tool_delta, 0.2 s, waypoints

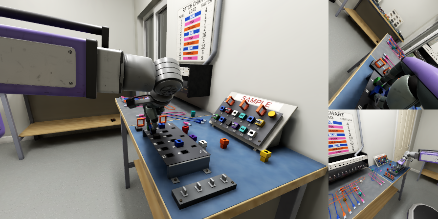R -38 207 495, 7 97 24, -39 -19 90, 14, tips 15 33 121, 24 63 123, 7 62 122, -8 28 64, -17 31 57. Base. Camera 285, 0 29 96, 100 -2 0

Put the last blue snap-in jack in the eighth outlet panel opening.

R503498500500500500486t501515495i499492498m499491496r500500498l501500501 B500500500
